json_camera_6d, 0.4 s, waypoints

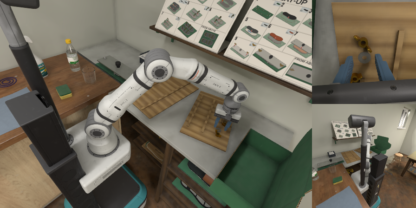R 333 115 888, -8 74 67, -92 -31 23, 41. Base. Camera 711, 8 -73 -68
{"arm": {"position": [0.333, 0.115, 0.888], "rotation": [-0.373, 0.604, -0.705, -0.924, -0.306, 0.227], "gripper": 0.041}, "base": [0.000, 0.000, 0.000]}

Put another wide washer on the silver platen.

{"arm": {"position": [0.336, 0.129, 0.917], "rotation": [-0.373, 0.604, -0.704, -0.924, -0.306, 0.228], "gripper": 0.041}, "base": [0.000, 0.000, 0.000]}
